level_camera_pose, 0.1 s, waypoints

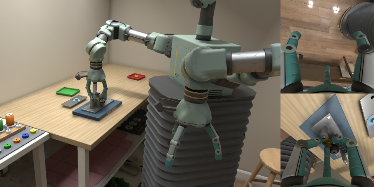R -188 471 1167, 0 100 0, -2 0 100, 26, tips 0 -19 146, 19 11 147, -19 10 147. L 153 379 595, 0 100 0, -29 0 96, 142, tips 0 82 147, 71 -41 147, -71 -41 147. Base. Camera 555, 2 35 94, 100 -6 0
R453618542500600500498500600026t500500500i500500500m500500500 L538595399500600500471500596142t500500500i500500500m500500500 B500500500

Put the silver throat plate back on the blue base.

R453614541500600500499500600031t500497500i501500500m497502500
